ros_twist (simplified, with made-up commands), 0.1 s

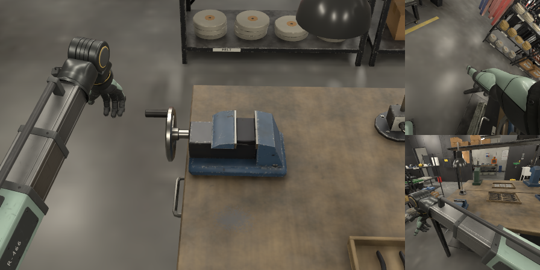R 571 318 932, -22 -27 -94, 71 62 -34, 0, tips 64 96 80, 23 80 105, 5 84 111, -13 78 106. Camera 98 -569 1796, 49 54 -68, 74 -68 -1

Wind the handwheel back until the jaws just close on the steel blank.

finished: true
